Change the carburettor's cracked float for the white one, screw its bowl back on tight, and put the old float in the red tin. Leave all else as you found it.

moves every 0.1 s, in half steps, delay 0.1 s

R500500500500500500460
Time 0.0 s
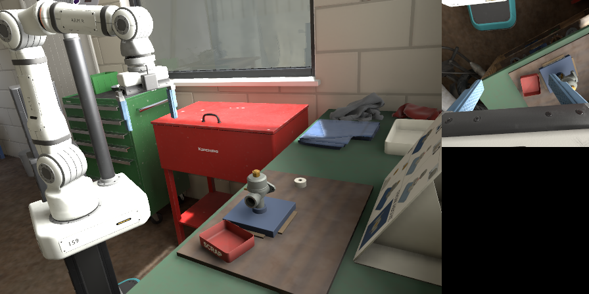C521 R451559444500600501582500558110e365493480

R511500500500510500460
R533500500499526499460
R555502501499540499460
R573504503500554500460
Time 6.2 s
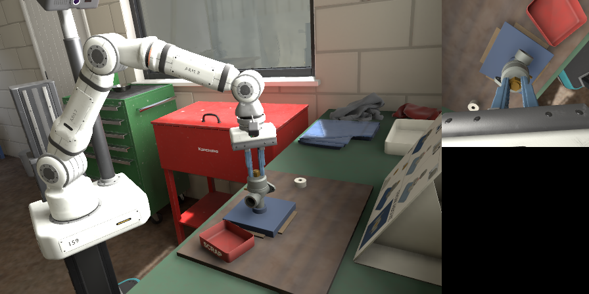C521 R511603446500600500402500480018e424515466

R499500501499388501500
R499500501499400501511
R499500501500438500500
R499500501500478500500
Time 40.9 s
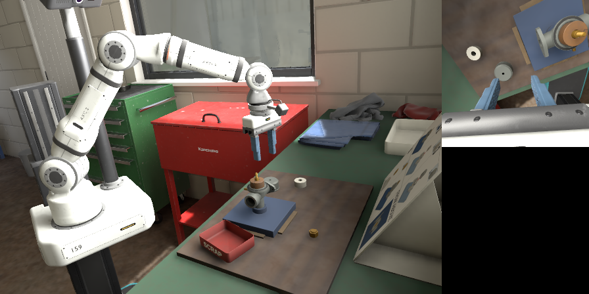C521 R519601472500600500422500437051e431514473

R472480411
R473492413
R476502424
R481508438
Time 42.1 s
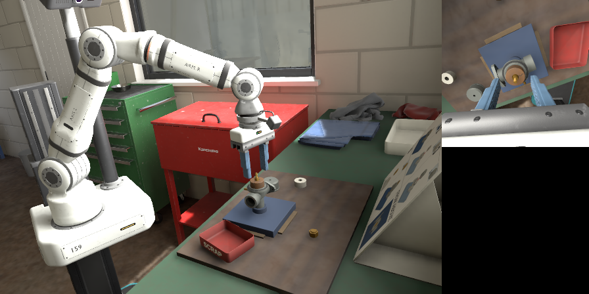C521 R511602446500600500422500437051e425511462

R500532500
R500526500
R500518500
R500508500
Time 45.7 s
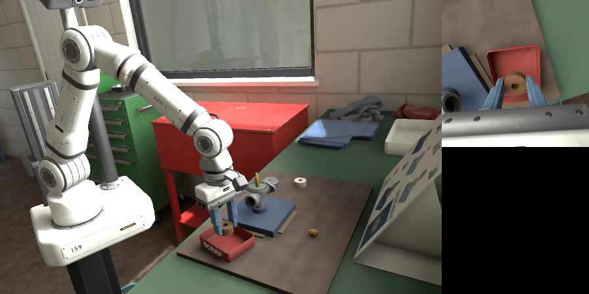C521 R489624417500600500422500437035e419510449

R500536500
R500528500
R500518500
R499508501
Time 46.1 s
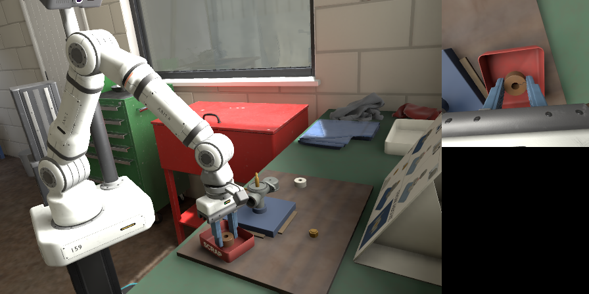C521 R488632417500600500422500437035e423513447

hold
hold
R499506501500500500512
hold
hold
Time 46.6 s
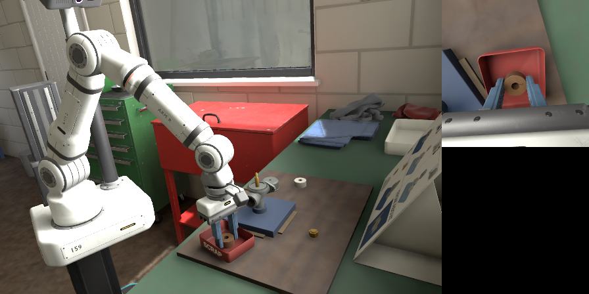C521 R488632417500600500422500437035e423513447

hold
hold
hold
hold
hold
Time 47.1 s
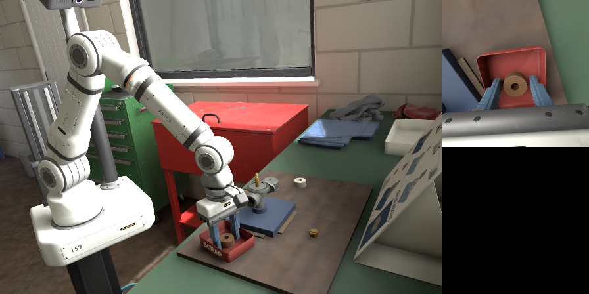C521 R488633417500600500422500437047e423513447

R500490500
R500478500
R500468500
R500458500
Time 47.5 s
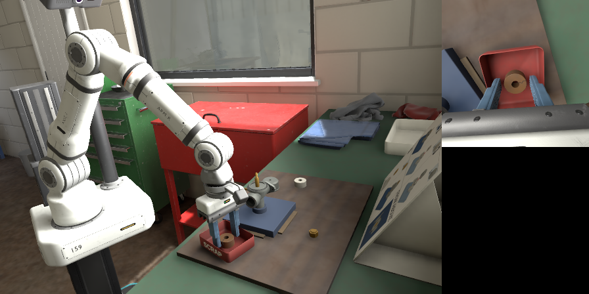C521 R488630417500600500422500437047e422512447

R503442503
R508426512
R522416526
R537414542500500500505
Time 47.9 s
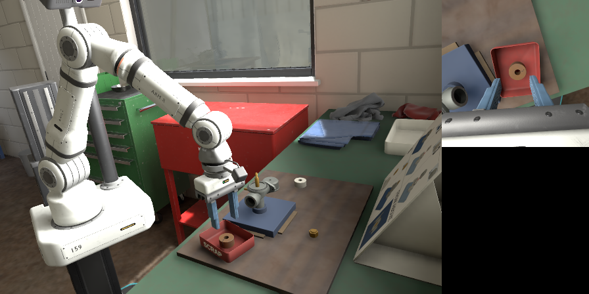C521 R490616419501600500422500437047e417508450

R550424557
R561440569
R569460578
R573472582
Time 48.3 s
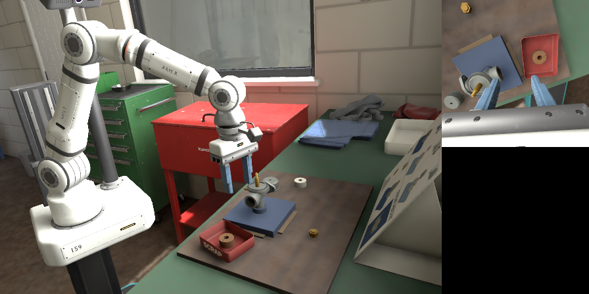C521 R501601432500600500423500437052e417507457

R575482583
R575490583
R575498583
R575504586
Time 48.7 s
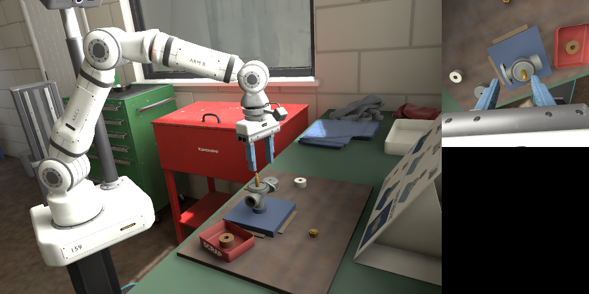C521 R517598450500600499423500437052e427512463

R575512586
R575518583
R572530580
R568544576
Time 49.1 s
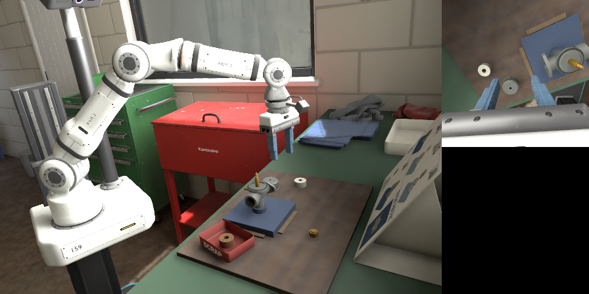C521 R533601469500600500423500437052e440522470

R558562566
R549574553
R533574535
R519568521
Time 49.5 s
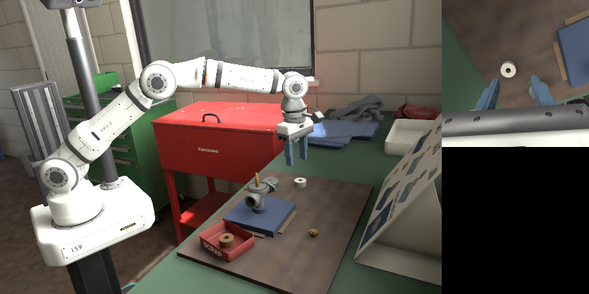C521 R545615482500600500423499437052e452537476

R508552509
R503538503
R500518500
R500504500
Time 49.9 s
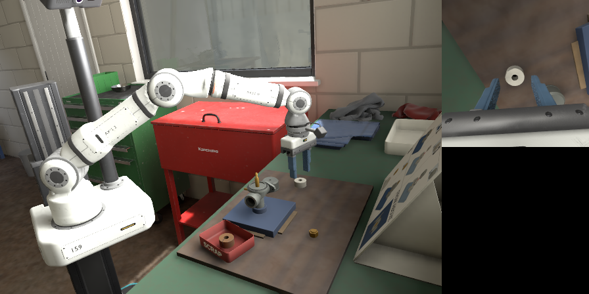C521 R546625484500600500423500437052e456543478

hold
R500500500
R500502500
R499510501
R500522503
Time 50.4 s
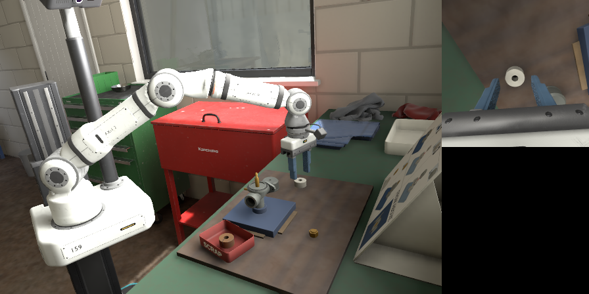C521 R546625484500600500423500437052e456543478

R500528503
R501528501
R500522500
R499514501
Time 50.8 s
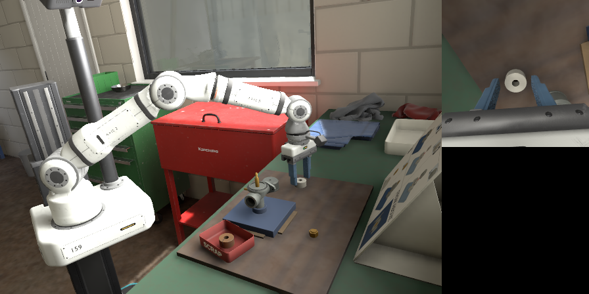C521 R547631484500600500423500437052e457545478

R500506500
R500502500
hold
R500498500500500500480
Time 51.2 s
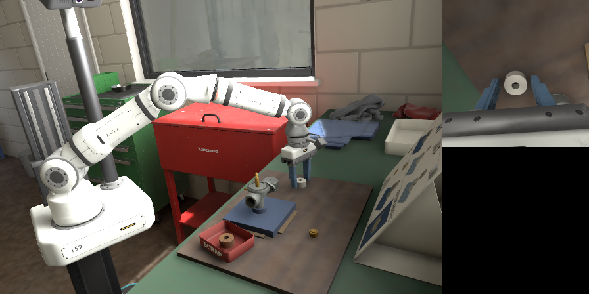C521 R546633484500600500423500437052e457546478

R500498500
hold
hold
hold
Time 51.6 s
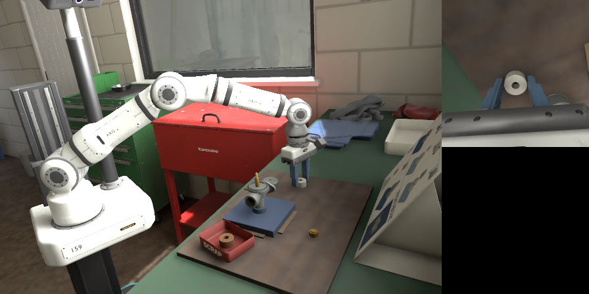C521 R546633484500600500423500437037e457546478

hold
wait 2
R500488500
R500472500
R497450497
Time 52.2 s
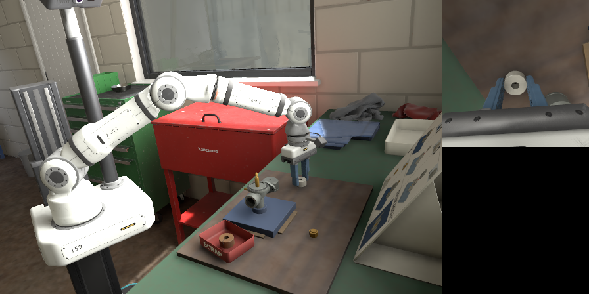C521 R547631484500600500423500437036e457546478

R493432496
R488416490
R481406479500500500492
R469408466
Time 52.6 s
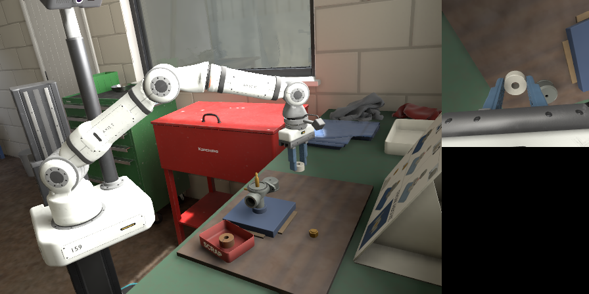C521 R545615483500600500423500437036e454540477

R458416455
R447432446
R440446436
R433462428
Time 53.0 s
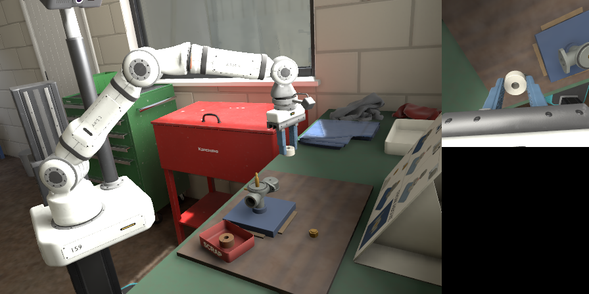C521 R535599472501600500423501437036e444527473

R431476425
R431488425
R433496428
R441504437
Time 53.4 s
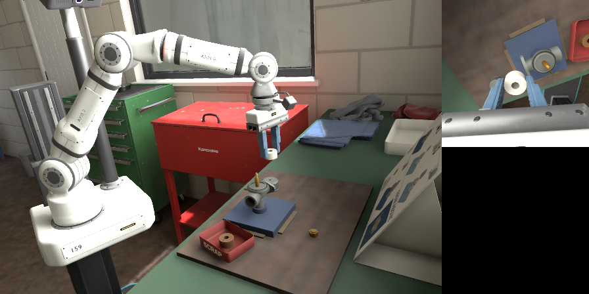C521 R521594456501600500423501437036e431515466

R452508452
R469514466
R481516479
R492512491
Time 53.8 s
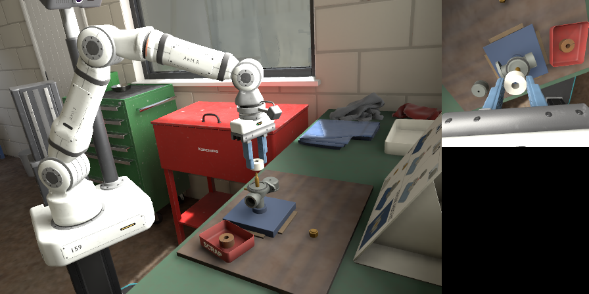C521 R512596446501600500423500437036e424510462

hold
hold
hold
R500508500
R500516500
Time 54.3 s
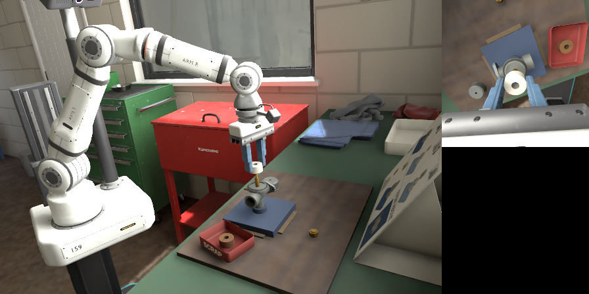C521 R511598446500600500423500437036e423510462

R501524499
R501526499
R500526500
R499522501
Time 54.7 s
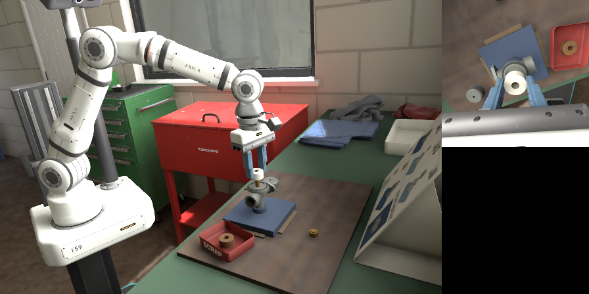C521 R511603445500600500423500437036e425511462

R500522500
R500522500
R500522500
R500516500
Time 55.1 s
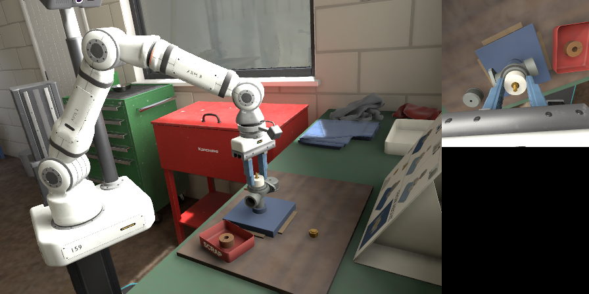C521 R511608445500600500422500437036e426512461

R500508500
R500504500
hold
hold
R500504500500500500515
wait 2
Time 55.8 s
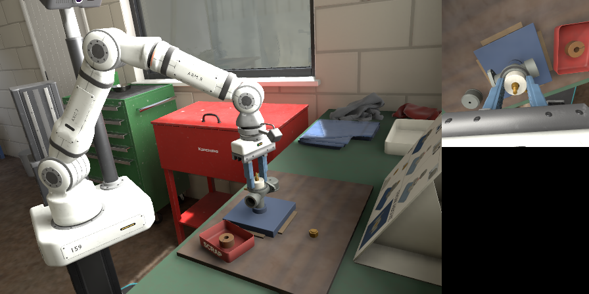C521 R511609446500600500422500437036e427512461

hold
R500498500500500500500
hold
hold
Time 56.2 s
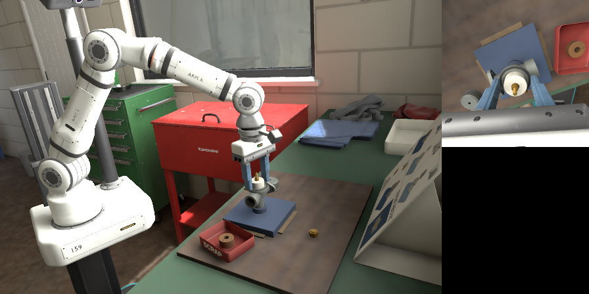C521 R511610446500600500422500437051e427512461

hold
R500486500
R500472500
R499458501
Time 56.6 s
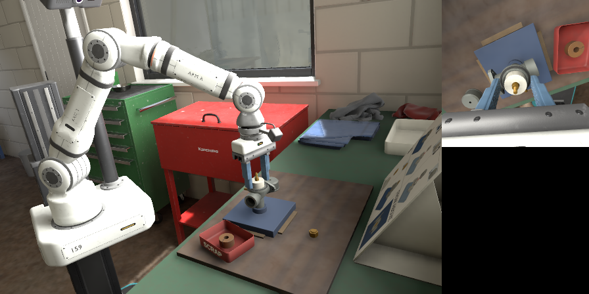C521 R511608445500600500422500437051e427512461

R500452506
R506456521
R513466543
R522482567
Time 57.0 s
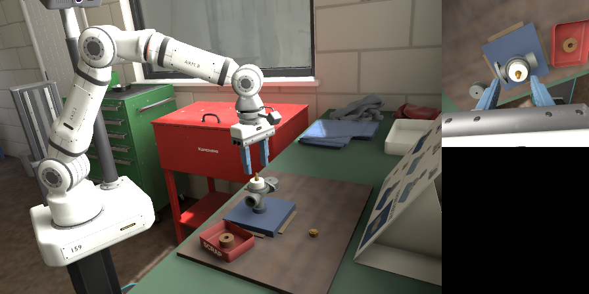C521 R512598449500600500422500437051e424510463

R525496583500500500518
R528508589
R527518587
R527532582
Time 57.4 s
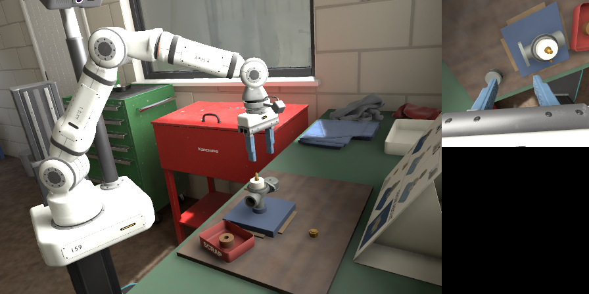C521 R517598466500600500423500437064e427512469

R526546575
R519562562
R514570547
R510568529
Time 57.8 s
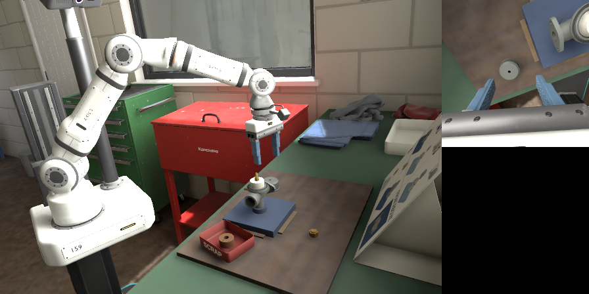C521 R522609481500600499422500437069e434517475

R505560514
R501546507
R500530503
R500514500
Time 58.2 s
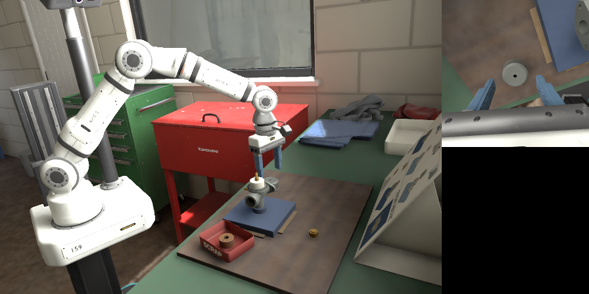C521 R523621484500600500422500437069e439521478

hold
hold
R500516500
R500530500
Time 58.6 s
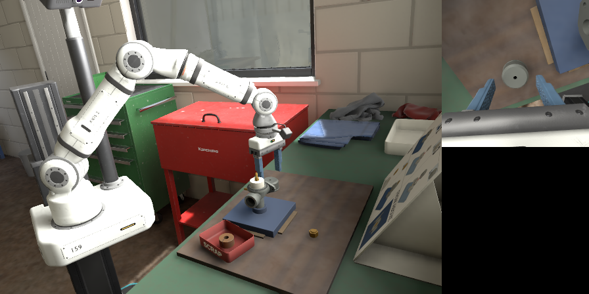C521 R523622484500600500422500437069e439522478

R500538500
R501534501
R499528501
R500520500
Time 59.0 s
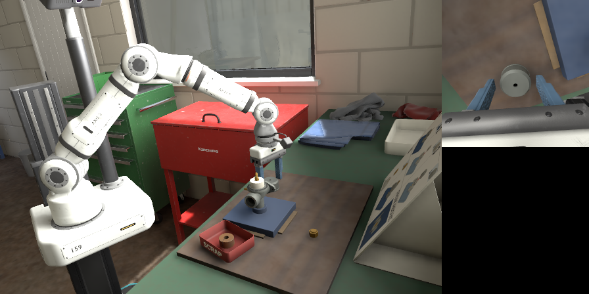C521 R523630485500600500422500437069e442524478

R500508500
hold
R500498500500500500460
R500500500500500500460
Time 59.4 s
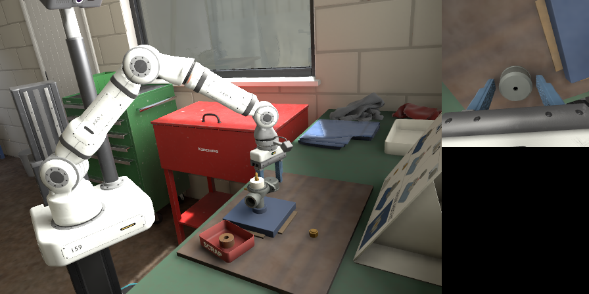C521 R523632485500600500422500437069e443525478

R500500500500500500460
R500500500500500500460
R500500500500500500490
R500500500500500500490
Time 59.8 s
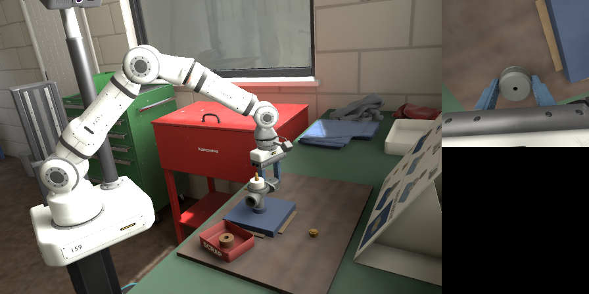C521 R523632484500600500422500437053e443525478

R500498500500500500490
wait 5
R499488501
R499474499
R499450499
R499430496
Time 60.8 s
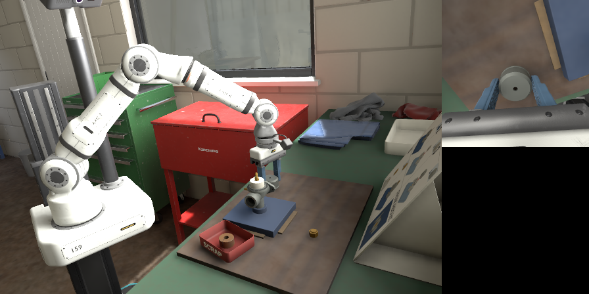C521 R523630484500600500422500437053e442524478

R495412488
R491402476
R487402460
R482410446
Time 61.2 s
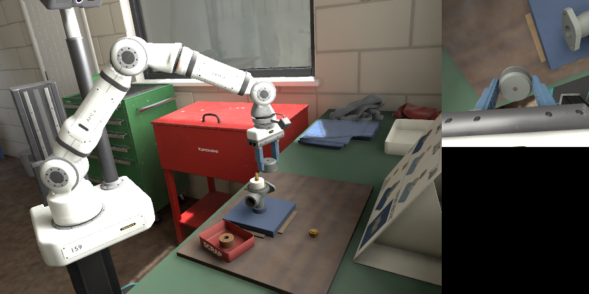C521 R522612482500600500422500437053e435518476

R477430428
R473446416
R472468406
R471484404
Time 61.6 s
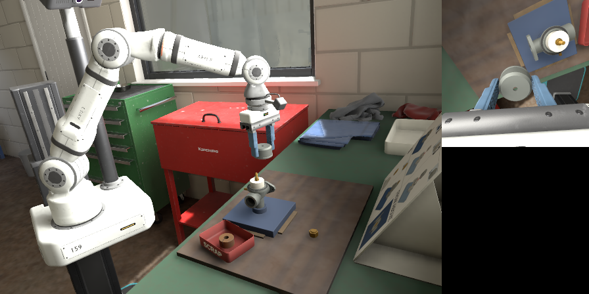C521 R518596467501600500422500437053e427512470

R473498416
R478506433
R486516456499500501500
R492518474
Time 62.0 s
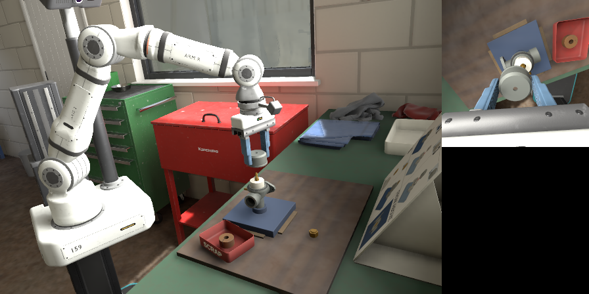C521 R512594449501600500423501437053e423510463

R496512490
hold
hold
hold
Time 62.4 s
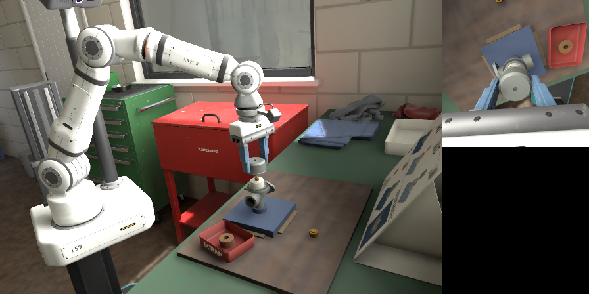C521 R511597445500600500423500437053e423510462

R500512500
R500524500
R500536500
R501538501
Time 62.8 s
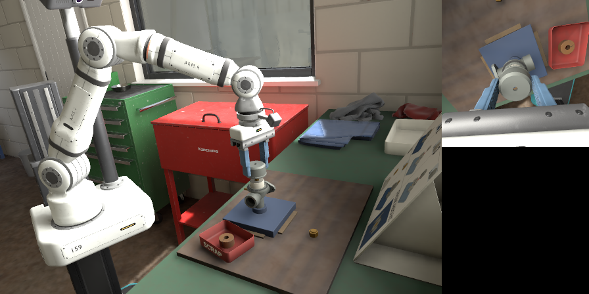C521 R511601445500600500423500437053e424510462

R500530500
R500520500
R500514500
R500512500
